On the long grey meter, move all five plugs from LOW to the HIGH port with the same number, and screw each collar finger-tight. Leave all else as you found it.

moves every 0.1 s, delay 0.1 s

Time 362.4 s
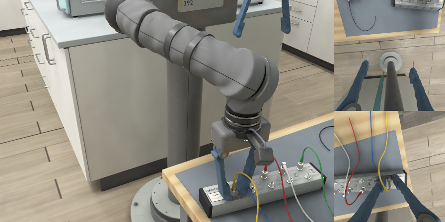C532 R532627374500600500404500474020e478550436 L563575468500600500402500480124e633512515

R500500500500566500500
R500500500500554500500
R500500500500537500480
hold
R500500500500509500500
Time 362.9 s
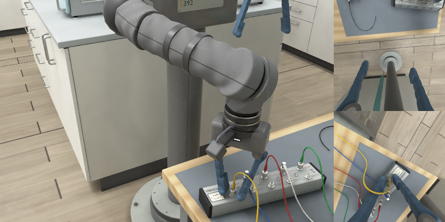C532 R532627374500600500413500550020e477551436 L563575468500600500402500480124e633512515

hold
hold
hold
hold
hold
R500500500500490500500
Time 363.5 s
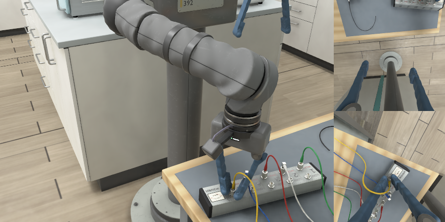C532 R532628374500600500414500552010e477551436 L563575468500600500402500480124e633512515

R500500500500472500500
R500500500500453501500
R500500500500439501500
R500500500500432500500
R500500500500429500500
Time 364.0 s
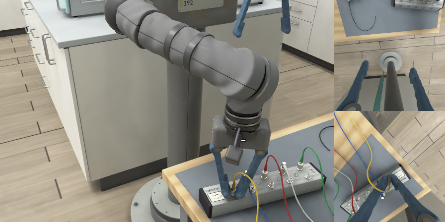C532 R532627374500600500400500506010e477551436 L563575468500600500402500480124e633512515

R500499500500427500500
R500499500500427500500
R500499500500434500500
R500500500500446500500
R500500500500463500510
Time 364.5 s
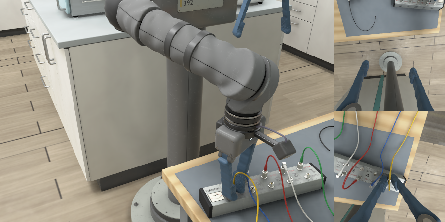C532 R532627374500600500442500418010e478549436 L563575468500600500402500480124e633512515

R500500500500479500500
hold
hold
R500500500500509500500
R500500500500528500500
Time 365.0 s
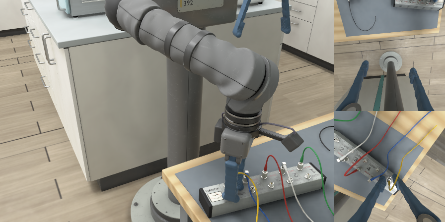C532 R532627374500600500458500409020e478548436 L563575468500600500402500480124e633512515

R500500500500547500500
R500500500500561500500e497506500
R500500500500568500500
R500500500500572500500
R500500500500573500500
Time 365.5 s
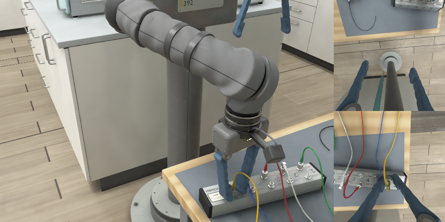C532 R532627374500600500407500464020e478550436 L563575468500600500402500480124e633512515

R499500500500573500500
R500500500500566500500
R499500500500554500500
R500500500500537500480
R500500500500521500500
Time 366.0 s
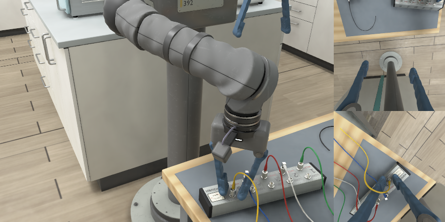C532 R532627374500600500411500545020e477552436 L563575468500600500402500480124e633512515

hold
hold
hold
hold
R500500500500490500500
R500500500500472500500
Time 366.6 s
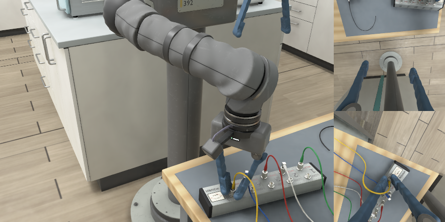C532 R532627374500600500414500552010e477552436 L563575468500600500402500480124e633512515

R500500500500453500500
R500500500500439500500
R500500500500432500500
R500500500500428500500
R500500500500427500500
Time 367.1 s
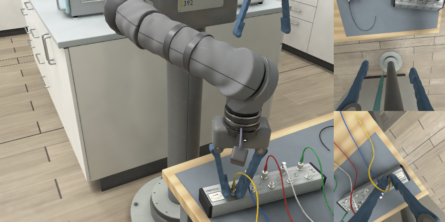C532 R532627374500600500401500487010e478550436 L563575468500600500402500480124e633512515

R500500500499427500500
R500500500499434500500
R500500500500446500500
R500500500500463500510
hold
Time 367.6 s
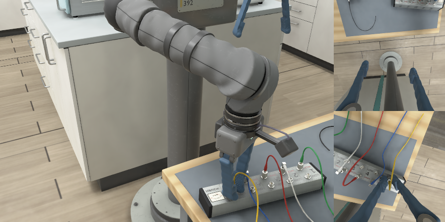C532 R532627374500600500447500415010e478549436 L563575468500600500402500480124e633512515

R500500500500491500500
hold
hold
hold
R500500500500510500500
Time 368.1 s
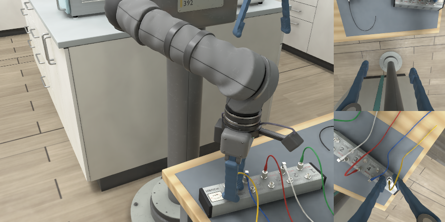C532 R532627374500600500458500409020e478549436 L563575468500600500402500480124e633512515

R500500500500528500500
R500500500500547500500
R500500500500561500500
R500500500500568500500
R500500500500572500500
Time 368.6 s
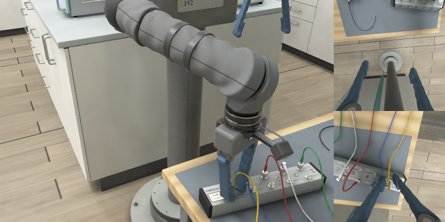C532 R532627374500600500415500447020e478549436 L563575468500600500402500480124e633512515

R500500500500573500500
R500500500500573500500
R500500500500566500500
R499500500500554500500
R500500500500537500480
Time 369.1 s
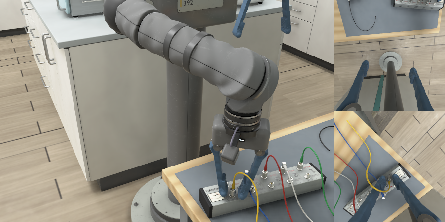C532 R532627374500600500407500536020e477551436 L563575468500600500402500480124e633512515

hold
R500500500500509500500
hold
hold
hold
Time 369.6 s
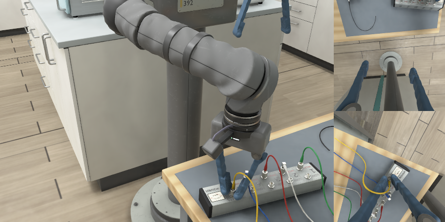C532 R532627374500600500415500552010e477551436 L563575468500600500402500480124e633512515

R500500500500490500500
R500500500500472500500
R500500500500453501500
R500500500500439501500
R500500500500432500500
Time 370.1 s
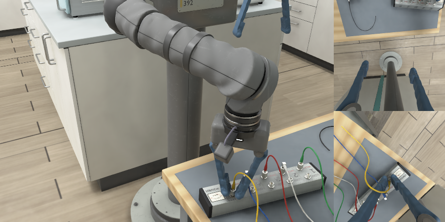C532 R532627374500600500403500524010e477551436 L563575468500600500402500480124e633512515

R500500500500428500500
R500500500500427500500
R500500500500427500500
R500500500500434500500
R500500500500446500500
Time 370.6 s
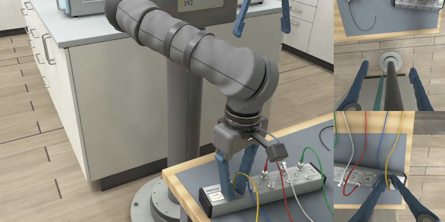C532 R532627374500600500425500434010e478549436 L563575468500600500402500480124e633512515

R500500500500463500500
R500500500500479500500
hold
hold
hold
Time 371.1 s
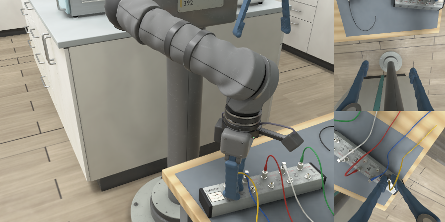C532 R532627374500600500458500409010e478548436 L563575468500600500402500480124e633512515

hold
R500500500500500500510
hold
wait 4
R500500500500503500500
R500500500500519500500
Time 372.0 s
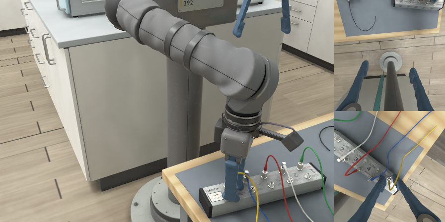C532 R532627374500600500458500409020e478548436 L563575468500600500402500480124e633512515

R500500500500538500500
R500500500500555500500e498506500
R500500500500565500500
R500500500500570500500
R499500500500573500500
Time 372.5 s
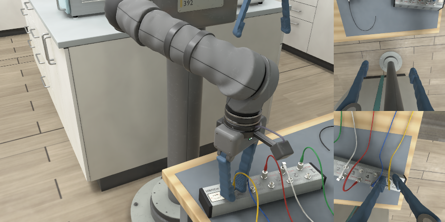C532 R532627374500600500415500447020e477550436 L563575468500600500402500480124e633512515

R500500500500573500500
R499500500500571500500
R500500500500560500500
R500500500500546500480
R500500500500528500500
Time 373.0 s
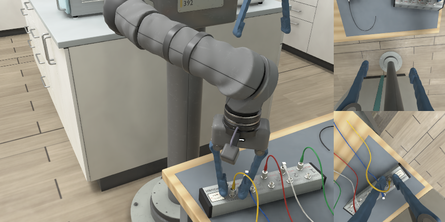C532 R532627374500600500406500535020e477551436 L563575468500600500402500480124e633512515

hold
hold
hold
hold
R500500500500497500500
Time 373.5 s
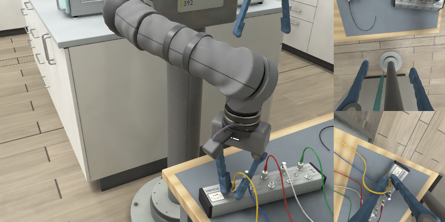C532 R532627374500600500414500551011e477552436 L563575468500600500402500480124e633512515

R500500500500482500500
R500500500500463500500
R500500500500445501500
R500500500500435500500
R500500500500430500500
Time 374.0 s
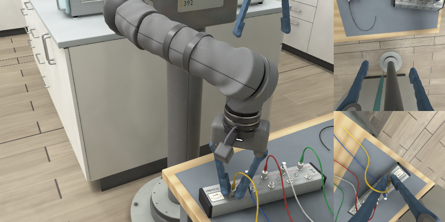C532 R532627374500600500401500515010e477551436 L563575468500600500402500480124e633512515

R500500500500428500500
R500500500500427500500
R500500500500429500500
R500500500500440500500
R500500500500454500510
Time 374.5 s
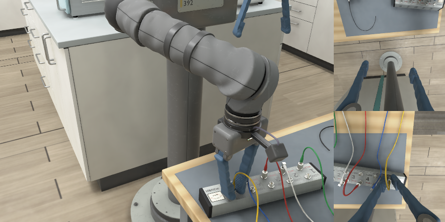C532 R532627374500600500431500428010e478549436 L563575468500600500402500480124e633512515

R500500500500472500500
hold
hold
R500500500500498500500
hold
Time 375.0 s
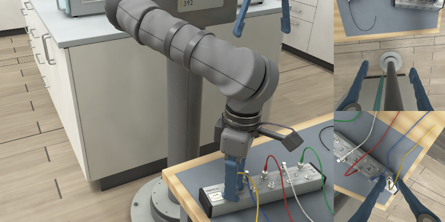C532 R532627374500600500458500409020e478549436 L563575468500600500402500480124e633512515

R500500500500503500500
R500500500500519500500
R500500500500538500500
R500500500500555500500
R500500500500565500500
